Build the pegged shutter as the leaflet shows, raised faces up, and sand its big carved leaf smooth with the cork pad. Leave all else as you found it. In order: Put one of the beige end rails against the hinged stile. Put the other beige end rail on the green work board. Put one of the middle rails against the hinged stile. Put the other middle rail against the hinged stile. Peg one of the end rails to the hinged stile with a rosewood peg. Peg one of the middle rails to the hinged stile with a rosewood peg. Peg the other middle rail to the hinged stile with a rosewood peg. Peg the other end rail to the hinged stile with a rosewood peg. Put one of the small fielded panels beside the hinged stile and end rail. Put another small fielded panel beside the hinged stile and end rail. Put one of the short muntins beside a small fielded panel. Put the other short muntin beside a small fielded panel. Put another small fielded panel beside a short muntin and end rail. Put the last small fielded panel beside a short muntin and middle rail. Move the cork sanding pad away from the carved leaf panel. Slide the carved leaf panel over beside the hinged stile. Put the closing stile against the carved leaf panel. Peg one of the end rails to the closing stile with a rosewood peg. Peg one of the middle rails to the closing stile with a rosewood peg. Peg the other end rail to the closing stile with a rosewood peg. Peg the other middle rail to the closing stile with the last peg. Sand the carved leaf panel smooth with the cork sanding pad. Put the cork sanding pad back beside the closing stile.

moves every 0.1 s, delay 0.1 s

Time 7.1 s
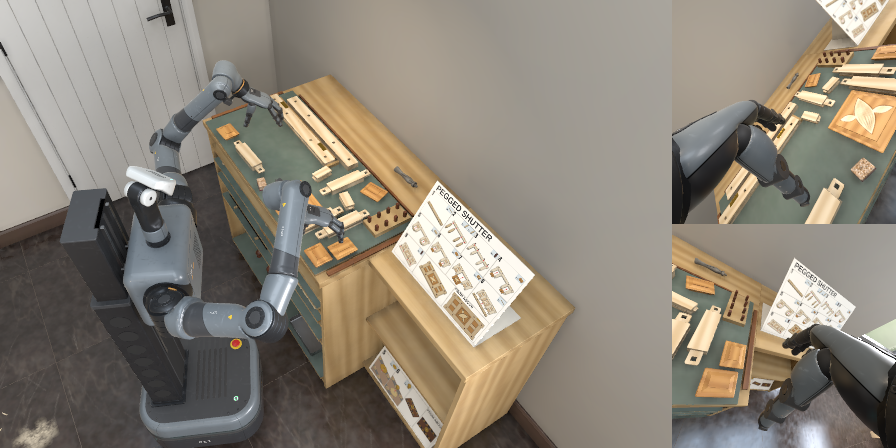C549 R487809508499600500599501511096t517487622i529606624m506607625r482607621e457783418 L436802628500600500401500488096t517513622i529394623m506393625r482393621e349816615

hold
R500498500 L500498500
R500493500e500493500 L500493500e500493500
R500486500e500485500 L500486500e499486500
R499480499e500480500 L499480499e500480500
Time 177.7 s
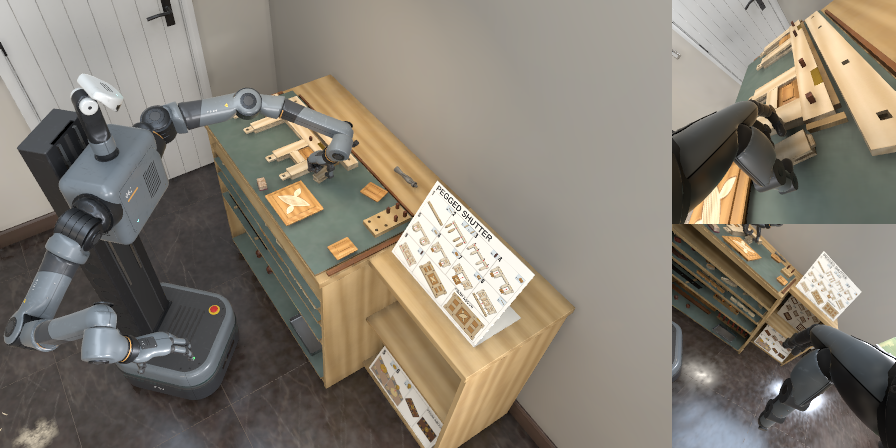C549 R387820413500600500585500553096t517487622i529606623m506607625r482607621e297813429 L486855618500600500578500437021t517479608i526428609m506456575r487460566e427774617

hold
hold
Lt500495500i499505500
hold
Li499505500
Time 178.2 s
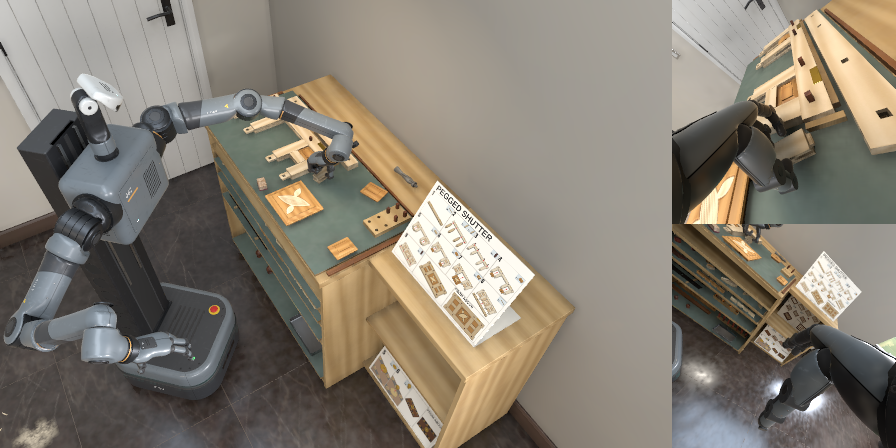C549 R387820413500600500585500553096t517487622i529606623m506607625r482607621e297813429 L486856618500600500578500437019t517479608i526429609m506456575r487460566e427774617

Lt501502499i500501499
Lt501499499i500503499m500500499
Lt501498498i500503498m500500497r500500498
Lt500497499i500504499r500500497
Lt500496499i499505499m500500497
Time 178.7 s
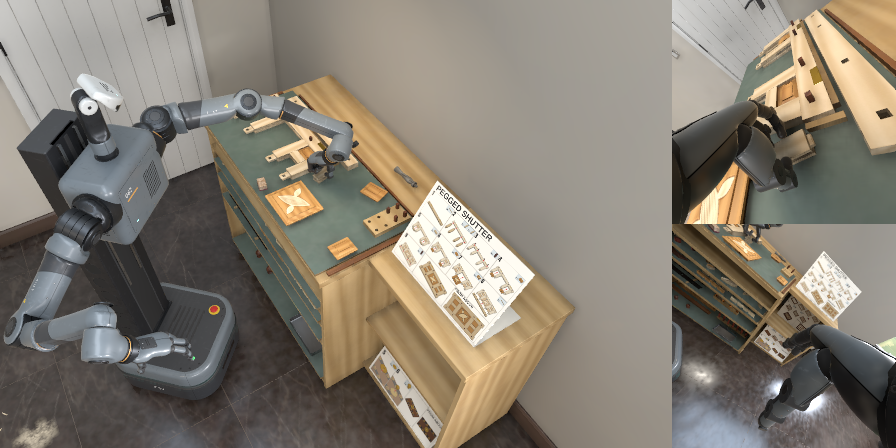C549 R387820413500600500585500553096t517487622i529606623m506607625r482607621e297813429 L486856618500600500578500437016t517477607i526433609m506456574r487460566e427774617

L500497500t500495499i499506498m500500497r500500497
L500491500i500507498m500500497r500500497
L500481500t501493498i499507497m500500497
L499471500m500500497r500500497
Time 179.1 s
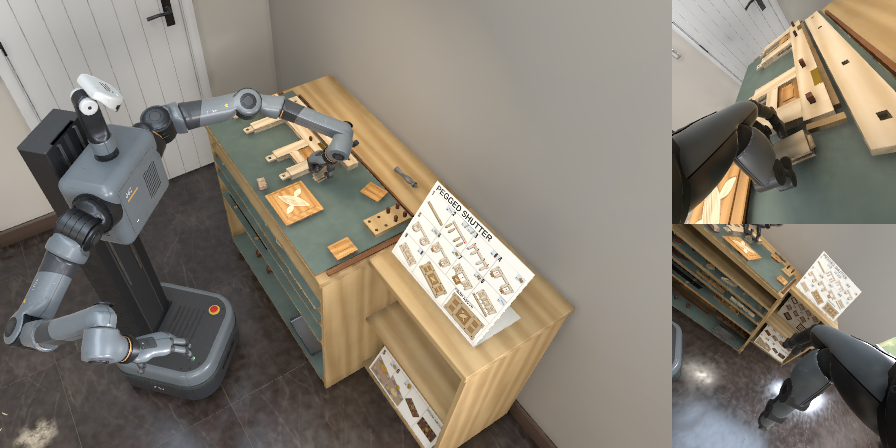C549 R387820413500600500585500553096t517487622i529606623m506607625r482607621e297813429 L486854618500600500578500437015t517477608i526433609m506456570r487460562e427773617

L499466500
L500469500m500500497r500499497
L500478500
L500491500
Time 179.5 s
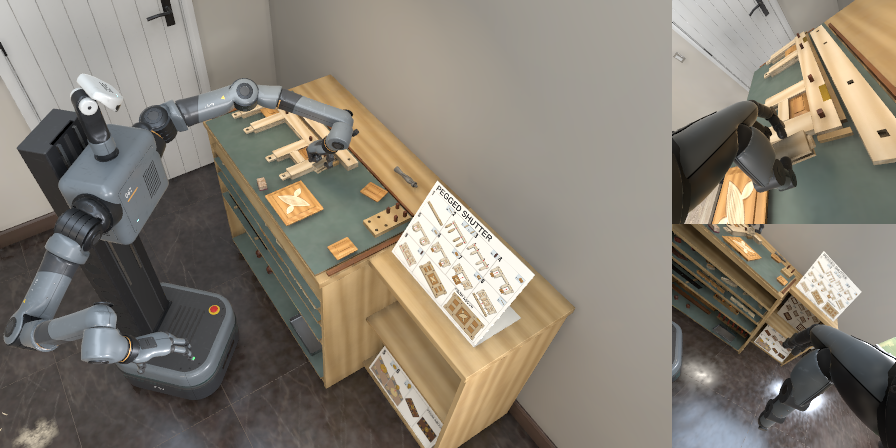C549 R387820413500600500585500553096t517487622i529606623m506607625r482607621e297813429 L486841618500600500578500437015t517476608i526433609m506456566r487460559e425766620

Lm500499498r500499499
hold
hold
B500500505
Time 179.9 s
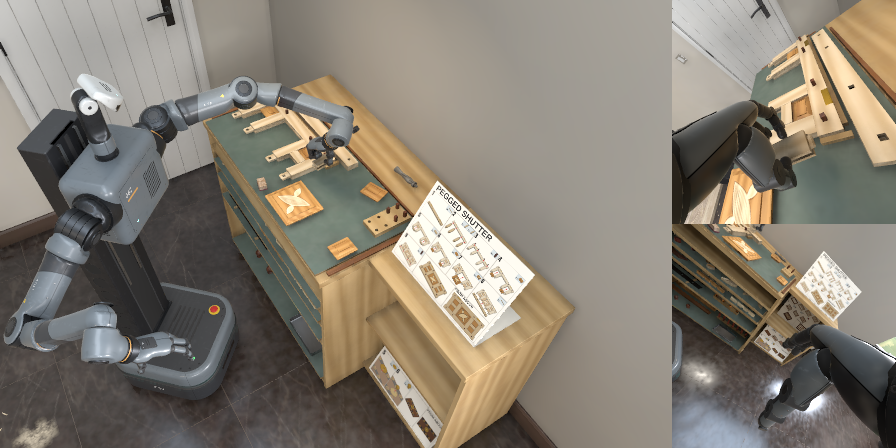C549 R387820413500600500585500553096t517487622i529606623m506607625r482607621e297813429 L486839618500600500578500437016t517476608i526433609m506455564r487458557e425765620

B500500518
L500500501 B500500537
R501499502 L499500503 B500500554
R502499503 B500500563
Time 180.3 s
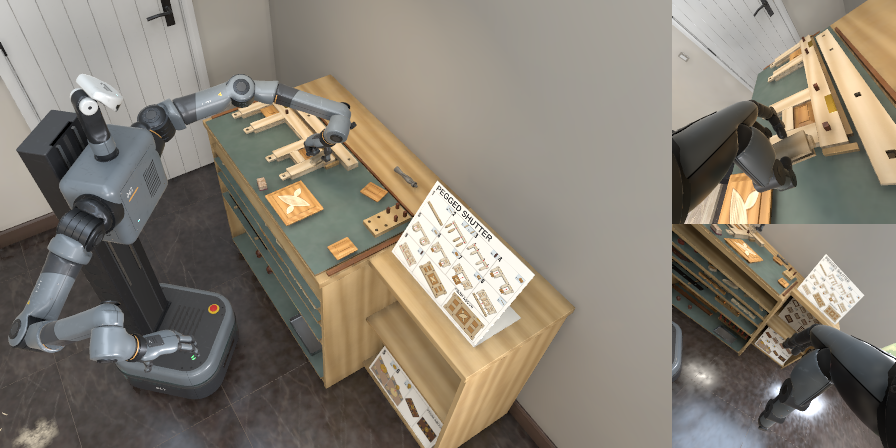C549 R393821415500600500582500557096t517487622i529606623m506607625r482607621e303813428 L482839626500600500580500441016t517476608i526433609m506455563r487458557e421765625

B500500562
L500500500 B500500553
B500500538
L500499497 B500500520
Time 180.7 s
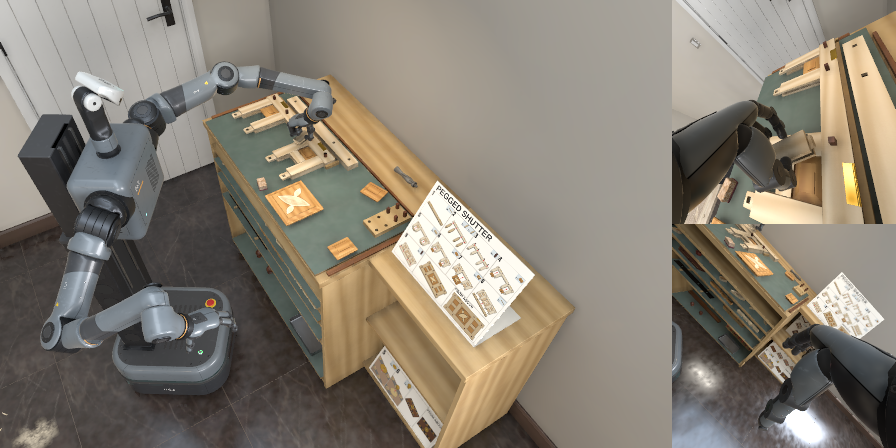C549 R416820431500600500571500571096t517487622i529606623m506607625r482607621e324813426 L465839654500600500590500456016t517476608i526433609m506455563r487458557e404765641

R499500498
R499500498 L501499498
hold
hold
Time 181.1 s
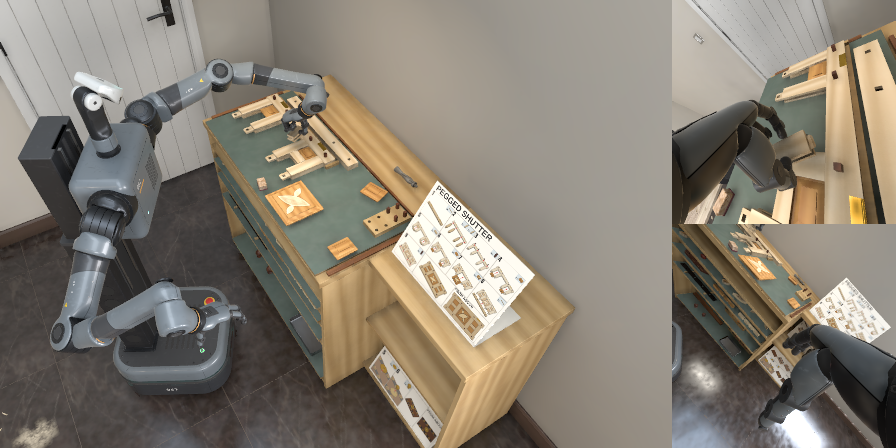C549 R419820434500600500568500573096t517487622i529606623m506607625r482607621e328813426 L461839658500600500591500459016t517476608i526433609m506455563r487458557e401765644

hold
L498500501500501500500
L491500505500508500500
L483500509500515500500
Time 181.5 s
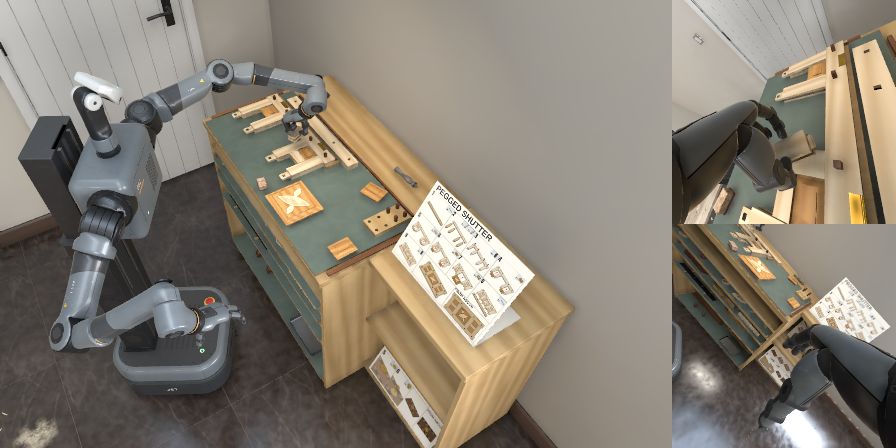C549 R419820434500600500568500573096t517487622i529606623m506607625r482607621e328813426 L461839658500600500591500459016t517476608i526433609m506455563r487458557e401764644

L479500511500518500500
L478501512500519500500
L479501512500519500500
L479501511500519500500t502493497r500499499
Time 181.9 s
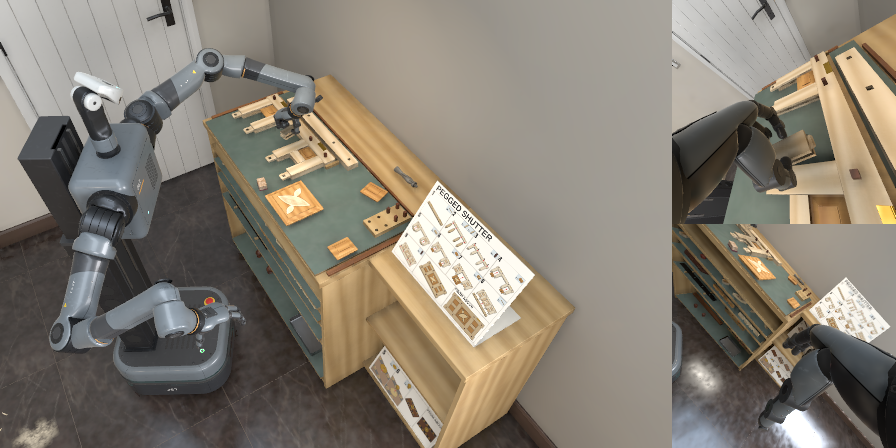C549 R419820434500600500568500573096t517487622i529606623m506607625r482607621e328813426 L453839662500600500578500437016t517476608i526433609m506455563r487458557e392758652

L480501511500519500500
L479501512500518500500
L479501512500518500500
L479501512500518501500
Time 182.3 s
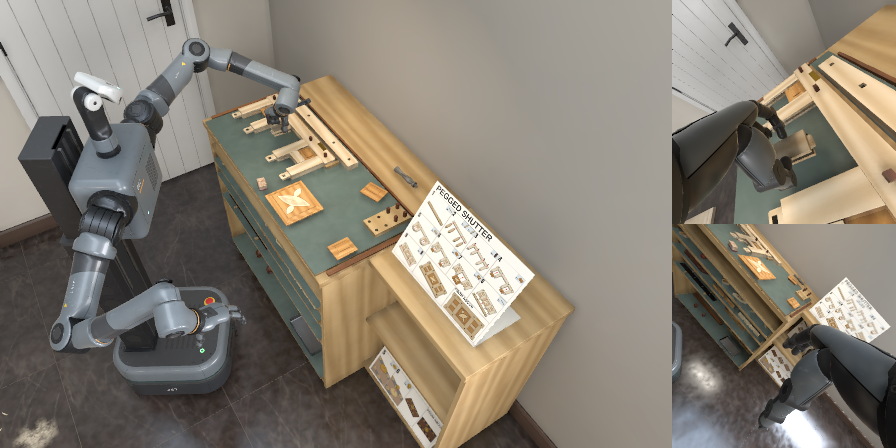C549 R419820434500600500568500573096t517487622i529606623m506607625r482607621e328813426 L444840667500600500557500418016t517476608i526433609m506455563r486457556e379754660

L479501512500519501500
L479501511500519500500
L478501511500518500500
L479501512500518500500
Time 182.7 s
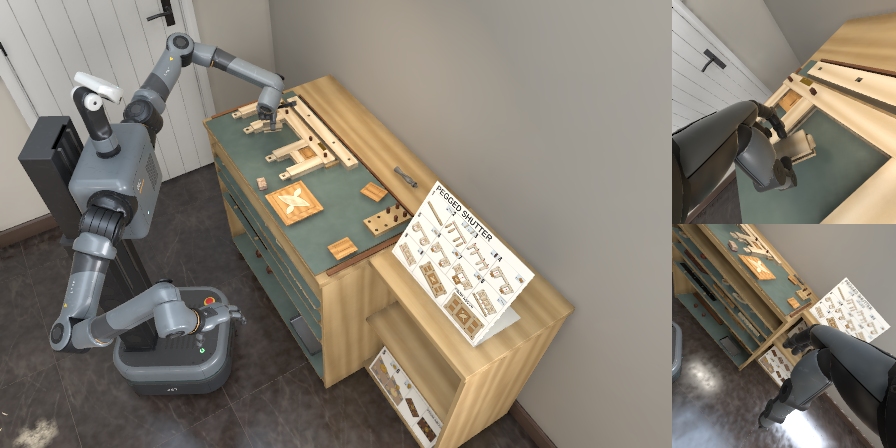C549 R419820434500600500568500573096t517487622i529606623m506607625r482607621e328813426 L435840672500600500531500405016t517476608i526433609m506455563r486457556e365753665

L479501512500519500500
L479501512500519500500
L479501512500518500500
L479501512500518500500
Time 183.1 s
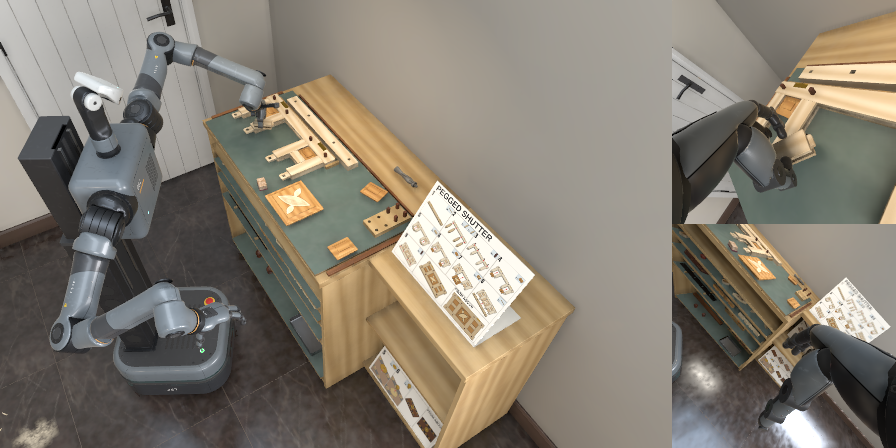C549 R419820434500600500568500573096t517487622i529606623m506607625r482607621e328813426 L425841677500600500504500400016t517476608i526433609m506455563r486457556e347754668

L479501512500519499500e453510497
L479501512500519499500e452511494
L478501511500519500500e455511491
L479501511500518500500
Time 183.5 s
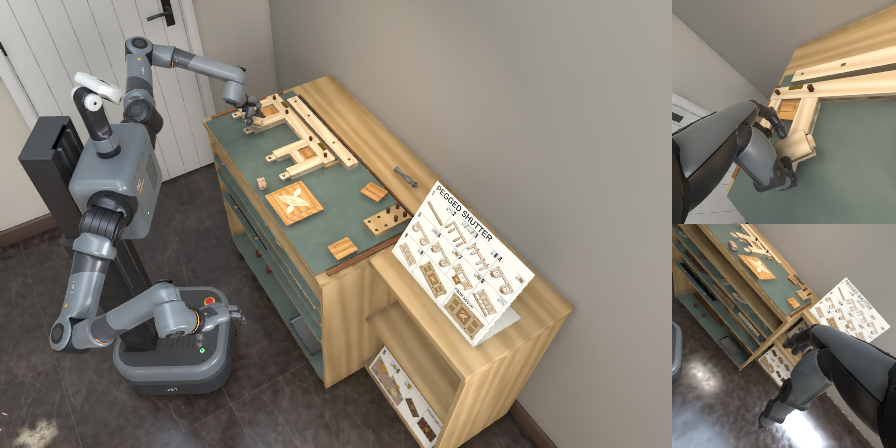C549 R419820434500600500568500573096t517487622i529606623m506607625r482607621e328813426 L416841683500600500475500403016t517476608i526433609m506455563r486457556e328758667

L479501512500518500500e463499486
L479501512500519500500e471491485
L478501512500519500500e476484484
L478501512499519500500e482481484
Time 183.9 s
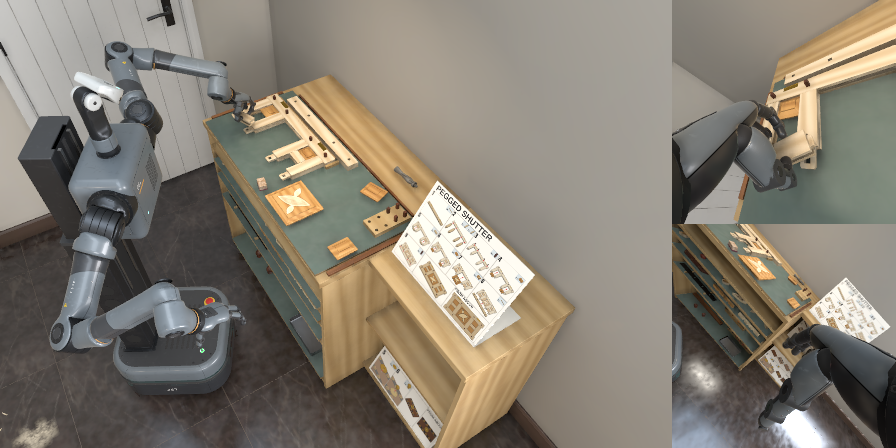C549 R419820434500600500568500573096t517487622i529606623m506607625r482607621e328813426 L407842687500600500449500414016t517476608i526433609m506455563r486457556e312758661

L479501512499519500500e488479485
L481503512500518499500e494480488
L486512510500513499500e503485496
L491521506500508500500e511491503
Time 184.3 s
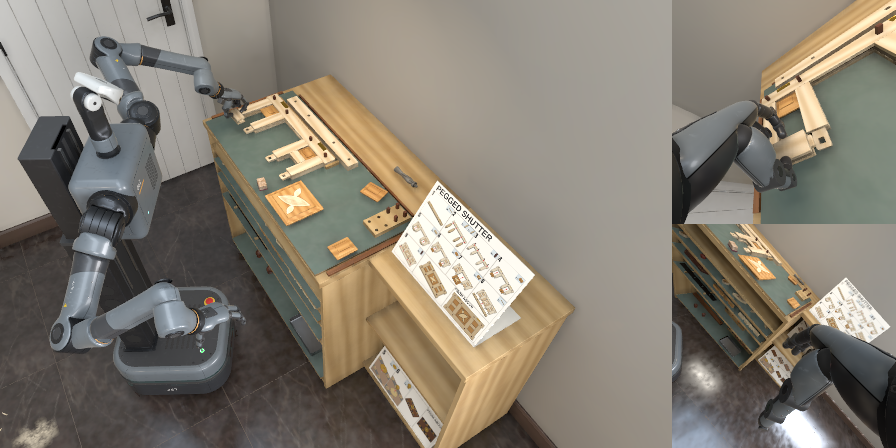C549 R419820434500600500568500573096t517487622i529606623m506607625r482607621e328813426 L398843692500600499427500431016t517476608i526433609m506455563r486457556e307750655

L496516502e509496504
L498506501500501500500e503499501
hold
hold
